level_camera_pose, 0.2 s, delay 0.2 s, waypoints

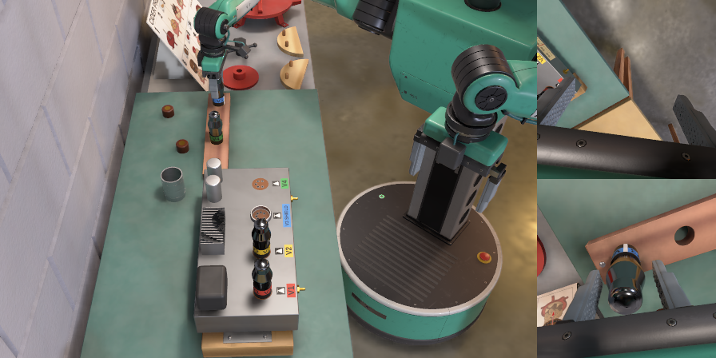R -153 1012 1304, 0 100 0, -15 0 -99, 56. L 284 671 612, 0 100 0, 75 0 -67, 110. Base. Camera 1094, 0 73 68, 100 1 0
R462753576500600500485500401056 L571668403500600500575500433110 B500500500

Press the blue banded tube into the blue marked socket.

R462753576500600500485500401000
